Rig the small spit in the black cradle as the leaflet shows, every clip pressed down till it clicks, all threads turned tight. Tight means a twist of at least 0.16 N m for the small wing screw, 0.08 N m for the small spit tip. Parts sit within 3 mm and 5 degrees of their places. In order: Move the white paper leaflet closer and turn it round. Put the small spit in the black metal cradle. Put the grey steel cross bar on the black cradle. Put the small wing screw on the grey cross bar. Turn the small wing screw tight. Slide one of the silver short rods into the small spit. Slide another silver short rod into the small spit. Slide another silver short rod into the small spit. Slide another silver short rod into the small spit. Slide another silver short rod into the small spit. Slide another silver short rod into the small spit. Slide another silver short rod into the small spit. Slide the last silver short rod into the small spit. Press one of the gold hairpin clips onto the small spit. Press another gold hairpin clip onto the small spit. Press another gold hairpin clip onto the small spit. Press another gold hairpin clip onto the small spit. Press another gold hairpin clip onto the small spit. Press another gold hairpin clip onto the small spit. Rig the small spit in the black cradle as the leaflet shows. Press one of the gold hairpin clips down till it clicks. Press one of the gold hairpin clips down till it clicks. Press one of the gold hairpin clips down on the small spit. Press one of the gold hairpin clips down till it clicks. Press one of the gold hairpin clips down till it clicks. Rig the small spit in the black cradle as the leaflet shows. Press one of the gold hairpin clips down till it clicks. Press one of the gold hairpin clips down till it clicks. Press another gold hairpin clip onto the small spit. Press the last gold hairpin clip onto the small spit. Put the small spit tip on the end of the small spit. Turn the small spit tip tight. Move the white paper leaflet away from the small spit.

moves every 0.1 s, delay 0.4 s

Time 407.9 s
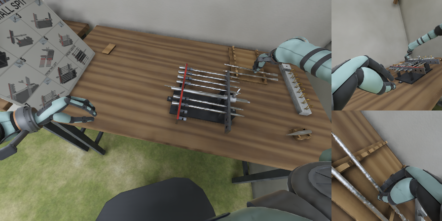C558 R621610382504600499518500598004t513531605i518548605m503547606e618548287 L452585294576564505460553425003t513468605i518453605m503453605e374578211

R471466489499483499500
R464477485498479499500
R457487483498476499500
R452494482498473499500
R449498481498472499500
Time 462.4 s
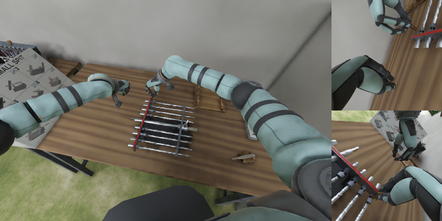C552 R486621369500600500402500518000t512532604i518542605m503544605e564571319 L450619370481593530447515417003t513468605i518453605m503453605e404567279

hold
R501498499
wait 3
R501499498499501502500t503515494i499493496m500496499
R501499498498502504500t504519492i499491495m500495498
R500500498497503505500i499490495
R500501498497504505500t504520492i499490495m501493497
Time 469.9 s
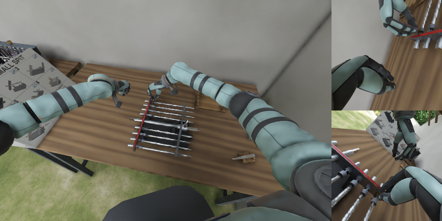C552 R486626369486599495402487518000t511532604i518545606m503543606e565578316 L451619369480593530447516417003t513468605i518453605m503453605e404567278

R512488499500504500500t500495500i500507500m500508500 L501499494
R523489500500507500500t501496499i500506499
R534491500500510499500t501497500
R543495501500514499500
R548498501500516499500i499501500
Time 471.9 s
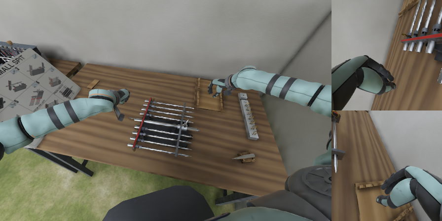C552 R566621374494600503455495589014t512526605i517553605m503552606e616558293 L452620357475591534451518415003t513468605i518453605m503453605e397572272

R548498502499518499500
R548500502499517498500
R546502501499516498500
R541508501499514498500
R535514501499511499500
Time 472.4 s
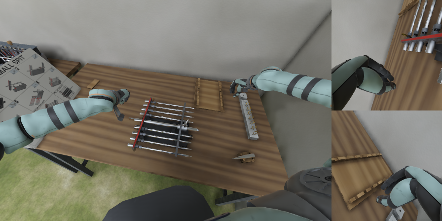C552 R594621375497600502487497599014t512526605i517553605m503552606e622552286 L452620357475591534451518415003t513468605i518453605m503453605e397572272

R526518500499507499500
R518519500500504499500
R511515499500503499500
R505508499
R501503499
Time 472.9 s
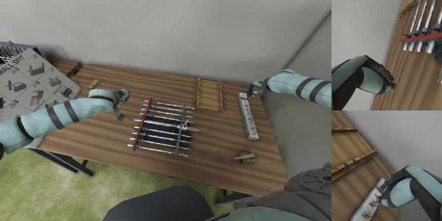C552 R617626377499600500513500599014t512526605i517553605m503552606e622553285 L451620357475591534451518415003t513468605i518453605m503453605e397572272

hold
hold
hold
hold
hold
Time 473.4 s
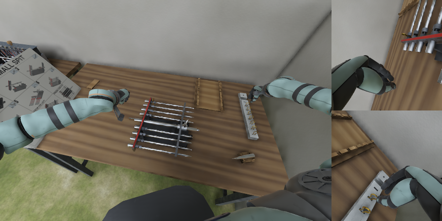C552 R622633377500600500517500599014t512526605i517553605m503552606e621559286 L451620357475591533451518415003t513468605i518453605m503453605e397572272

R498497499
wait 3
R499499499
R499502499
R499506498
R499509498
R499510499501500500500
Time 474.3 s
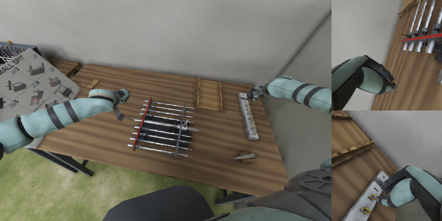C552 R621633377500600500517500599014t512526605i517553605m503552606e621559286 L451620357475591533451518415003t513468605i518453605m503453605e397572272

R500510499
R499507499
R499503499
hold
hold
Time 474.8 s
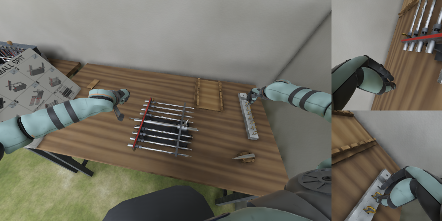C552 R621638377500600500517500599014t512526605i517553605m503552606e620562287 L451620357475591533451518415003t513468605i518453605m503453605e397572272

R499498498t501504500i500497500m500496500
Rt501507500i500495500m500494500
hold
Rt500506500i500495500m500494500
Rt500506500i500495500m500494500
Ri500495500
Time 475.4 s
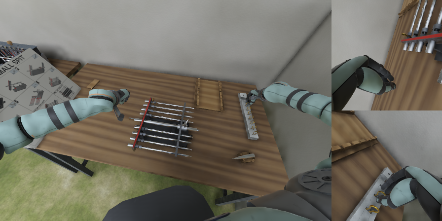C552 R621640377500600501517499599013t512526605i517552605m503552606e619563287 L451620357475591533451518415003t513468605i518453605m503453605e397572272

Rt500503499i500497500m500498499
Rt500507497i500497498m501497498
Rt501511495i500495497m501496497
hold
Rt501511496i500494498m500495498
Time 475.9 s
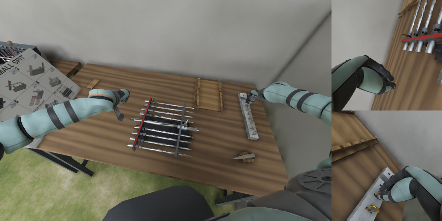C552 R621640377500600501517499599000t513533606i517546606m503544607e619563287 L451620357475591533451518415003t513468605i518453605m503453605e397572272

hold
hold
R499496499
R499493499
R499487498
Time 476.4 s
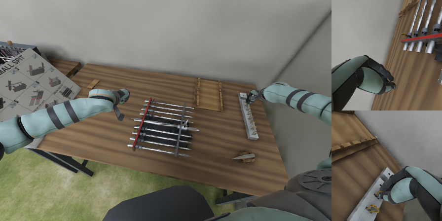C552 R621640377500600501517499599000t513534604i518546605m504544606e619563287 L451620357475591533451518415003t513468605i518453605m503453605e397572272

R498480498
R493471498500498500500e504481498
R489464497500497500500
R480462497500494500500
R472464496500491500500
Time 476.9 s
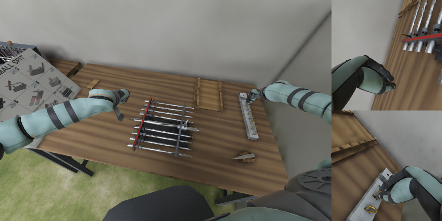C552 R621637377500600501517499599000t513534605i518545605m503544606e620562287 L451620357475591533451518415003t513468605i518453605m503453605e397572272

R463474495499488500500
R455484494499486501500
R451492494500484501500
R448497493500483500500
R446498493500482500500
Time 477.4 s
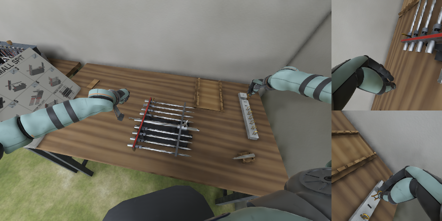C552 R613620376501600501508499600000t513534605i518545605m503544606e623550284 L451620357475591534451518415003t513468605i518453605m503453605e397572272

R446498494500482501500
R447498493500483501500
R447498493500483500500
R447499493500482500500
R447499493500482501500
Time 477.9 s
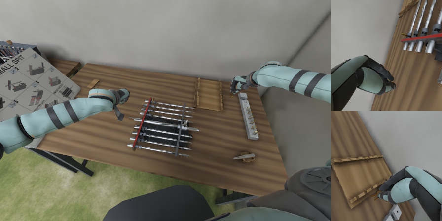C552 R586616373501600500477500597000t513534605i518545605m503544606e621550286 L452620357475591533451518415003t513468605i518453605m503453605e397572272

R447498493500482501500e482511520
R447498493500482500500
R447498493500482500500
R447498494500482500500
R447498493500482500500
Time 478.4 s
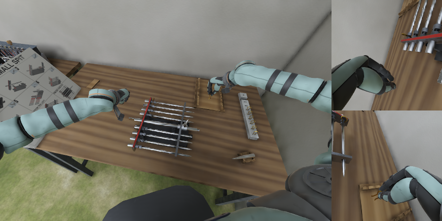C552 R557616370500600500446500584000t513534605i518545605m503544606e615557294 L452620357475591533451518415003t513468605i518453605m503453605e397572272

R447498493500482501500i499493498m501494497
R448498493500482501500
R448498493500483500500
R448498493501483500500
R449499493501483500500
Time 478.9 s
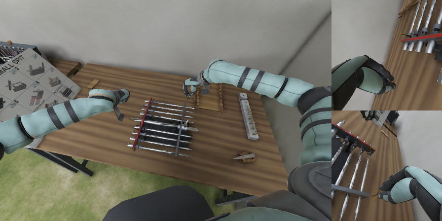C552 R527616366501600500420500560000t513534605i518545605m503544606e602563306 L452620357475591533451518415003t513468605i518453605m503453605e397572272

R454500494500485500500
R460501495500489501500
R471504496500493501500
R483507496501496500500
R492506497
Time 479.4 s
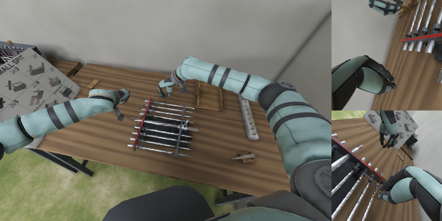C552 R499616363500600500405500530000t513534605i518545606m504543606e581569316 L452620357475591533451518415003t513468605i518453605m503453605e397572272

R498504499
hold
R501499499
hold
hold
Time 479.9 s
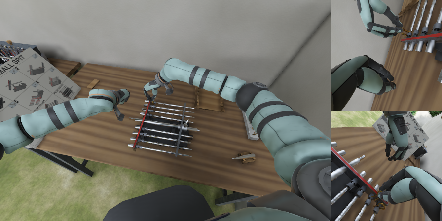C552 R485620361500600501401500517000t513534605i518545606m504543606e568572318 L452620357475591534451518415003t513468605i518453605m503453605e398572272

hold
Rt502511497i499494497m499495497
R501499499
hold
R501499498
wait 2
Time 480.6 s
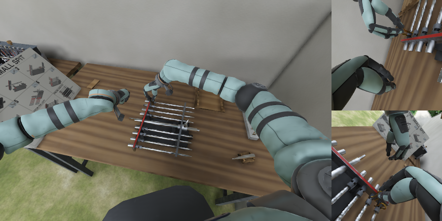C552 R485620362500600501402500517000t513533605i518545606m504543606e568572318 L452620357475591534451518415003t513468605i518453605m503453605e398572272

hold
R500498499500497500500t501516494i499490496m501495497
R500498499499495500500t501519492i499488495m501494497
R501499499499493501500i499487495
R501499499499492501500t501519492m501493497
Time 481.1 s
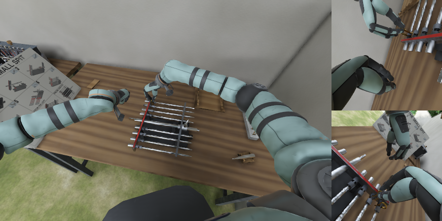C552 R485621361500600501402500517000t514534605i518546605m503543605e568572318 L452620357475591534451518415003t513468605i518453605m503453605e398572272

R500499499499492500500i499487494
R500499499500491500500
R500500499500492501500
R500501498499493501500
R500503498
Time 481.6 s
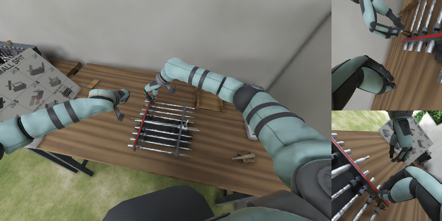C552 R485621361499600499400499506000t514535605i517545606m503543606e567573318 L452620357475591534451518415003t513468605i518453605m503453605e398572272

R501504499500499500500
R501504499
R500503499
hold
hold
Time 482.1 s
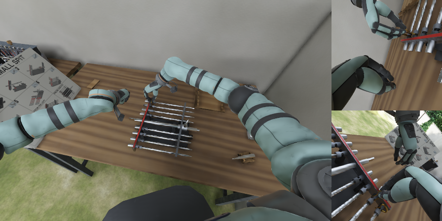C552 R485623361498600498400498494000t514535605i516545605m503542606e563574318 L452620357475591534451518415003t513468605i518453605m503453605e398572272

Rt500518492
hold
hold
R501500498
R501501498500499500500
R501503498
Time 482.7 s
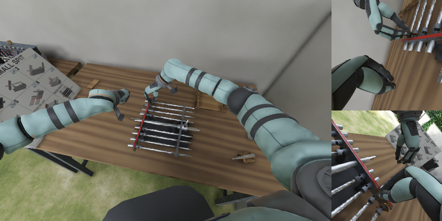C552 R485624361499600498400498494000t514535605i516545605m503542606e563575318 L452620357475591534451518415003t513468605i518453605m503453605e398572272

R500505498501499500500
R500505499
R501504499
R501505499
R501507499t499518492i501488495
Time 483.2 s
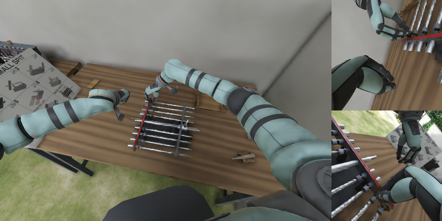C552 R485625361499600498400498493000t513534605i516545605m503542606e562576317 L452620357475591534451518415003t513468605i518453605m503453605e398572272

R501507499
R501507499
R501507499
hold
R501504498
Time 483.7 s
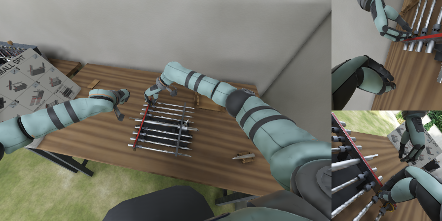C551 R485628362498600499400498492000t513534605i516545605m503542605e562577318 L452620357475591534451518415003t513468605i518453605m503453605e398573273

R501501498
R501499499
R501498498
R501498498
hold
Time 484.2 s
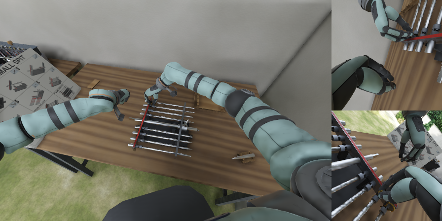C551 R485628362498600499400498493000t513534605i519545605m503542605e561577317 L452620357475591534451518415003t513468605i518453605m503453605e398573273

hold
R501497498t498516494i498490496m501496498
R501495498t498514495i498491496m501497498
R500493498t498513496i498492497
R500493498t498511496
Ri499493497m500497498
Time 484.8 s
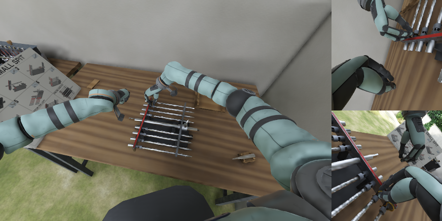C552 R485627361499600499400498492000t513534605i519545605m503542605e562577317 L452620357475591534451518415003t513468605i518453605m503453605e398572272

R500495499t498510496
R500495499m500497499
Ri500493498
Rt498509497i500494498
R500498499 L498498496
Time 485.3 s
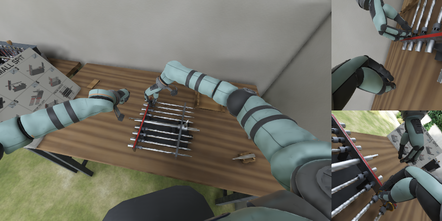C552 R485626361499600499400499492000t513534605i518546606m504543606e563577317 L452620357475591534451518415003t513468605i518453605m503453605e397572272

R500500499t499507498i499496499m500498499 L496497493500499499500
Rt500503499i500499499m500499499 L497498495
Rt501500500i500501500m500501500
Rt500499500i500502500m500502500
Rt500498500i500503500m500503500
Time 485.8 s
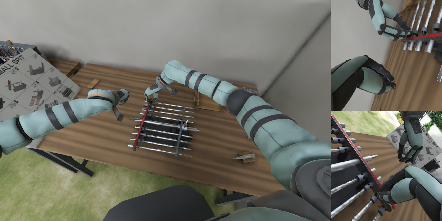C552 R485626361498600499400498492000t512533605i518545605m503543606e562576317 L451620356475591533452518414003t513468605i518453605m503453605e397572272

Rt500498500i500503500m500503500
Rt500495499i500505500m500507500
Rt500494499i500505500m500508500
Rt500496500m500506500
Rt500498500
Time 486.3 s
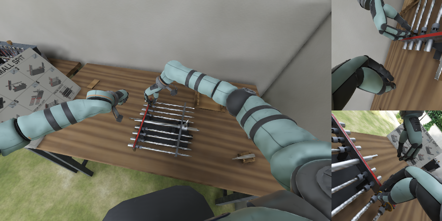C552 R485626361499600498400498492003t513531605i518548605m503545606e562577317 L451620355476591533452519414003t513468605i518453605m503453605e396573271

Rm500500499
R501496498
R501493498
R504489499500502500500
R510486499500504500500
R521487500500507500500
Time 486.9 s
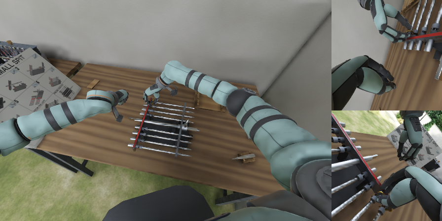C552 R485626361499600499400498492014t513526605i518553605m503553606e562577317 L451620355476591533452519414003t513468605i518453605m503453605e396573271

R532490500500511500500e533493497
R542494501500515500500e542493492
R549497501500518500500e545494487 Le501496502
R551498501500519500500
R551499501500520500500
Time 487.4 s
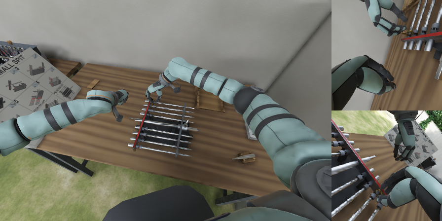C552 R490621362499600499400499499014t513526605i518553605m503552605e569574317 L451620355476591533452519414003t513468605i518453605m503453605e396573271

R550499502499520500500
R550499502499519500500
R550499501500519499500
R551498501500520499500
R550498502500520499500
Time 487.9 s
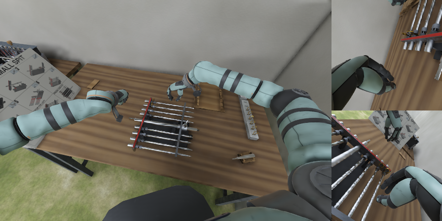C552 R516620363498600500406498533014t513526605i518553605m503552605e594570309 L451620355476591533452519414003t513468605i518453605m503453605e396572271

R550499502500520499500
R550498501500520500500
R550498501500520500500
R550498502500520499500
R550498502500520499500
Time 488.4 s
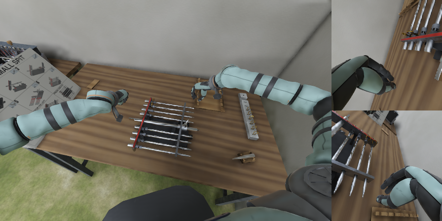C552 R545620365499600500425499566014t513526605i518553605m503552605e612562297 L451620356476591533452519414003t513468605i518453605m503453605e396572271

R550498501500521499500
R550498501500521499500
R550498502500520499500
R549499502500520499500
R548500501500520499500
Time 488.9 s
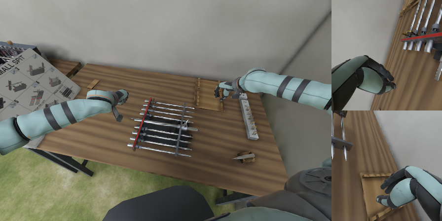C552 R573620367499600500456499590014t513526605i518553605m503552605e621554286 L450620356476591533452519414003t513468605i518453605m503453605e396572271

R547502501500519499500
R542508501500516499500
R534515501500512500500
R525519500500508500500
R518520500500505499500
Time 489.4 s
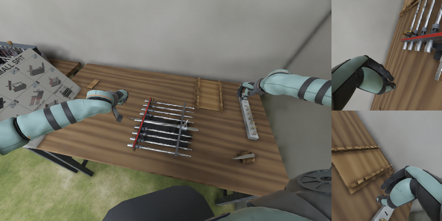C552 R601621368499600500494500600014t513526605i518553605m503552605e625548280 L450620356476591533452519414003t513468605i518453605m503453605e396572271

R510516499500503499500
R505509499
R502502499 L499498498
R500499499
hold
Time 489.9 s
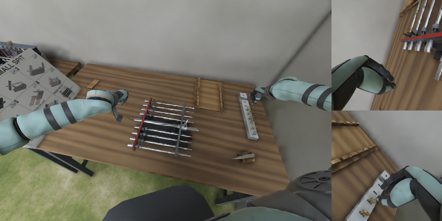C552 R619630369499600500515500599014t513526605i518553605m503552605e625553280 L450620356476591533452519414003t513468605i518453605m503453605e395572271

hold
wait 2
R498497499
hold
hold
R499498498
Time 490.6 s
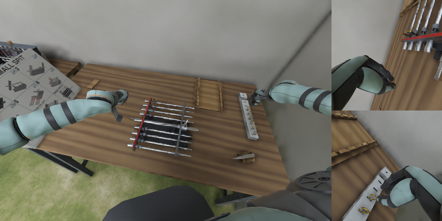C552 R621633369500600500516500599014t513526605i518553605m503552605e624555281 L450620356476591533452519414003t513468605i518453605m503453605e395572271

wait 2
R499500499500501500500
R499502499
R499506498
R499510497e498506503
R499510498e497505505
R499510499e497508503
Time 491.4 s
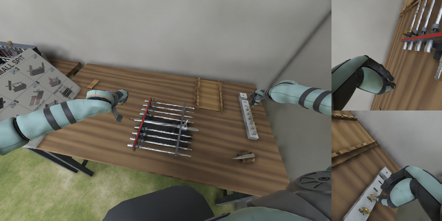C552 R620633369500600500516500599014t513526605i518553605m503552605e624555281 L450620356476591533452519414003t513468605i518453605m503453605e395572271

R499507499
R499504498
hold
hold
Rt500503500i500497500m500498500
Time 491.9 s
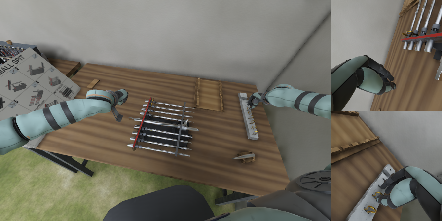C552 R620638369500600500517500599014t513526605i518553605m503552605e623558282 L450620356476591533452519414003t513468605i518453605m503453605e395571271

R500498499t500506500i500495500m500496500
Ri500494500m500496500
Rt500505500i500494500m500495500
Rt500505500i500494500m500495500
Rt500505500i499494500m500495500
Rt500500499i499496499m500495500
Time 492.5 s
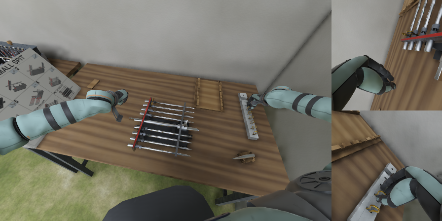C552 R620640369500600500517500599010t513528605i518551606m503551605e623559282 L450620356476591533452519414003t513468605i518453605m503453605e395572271

Rt500505498i499496498m500500499
Rt501510496i500495497m500499498
Rt501514495i500497498
Rt502513496
Rt501511496
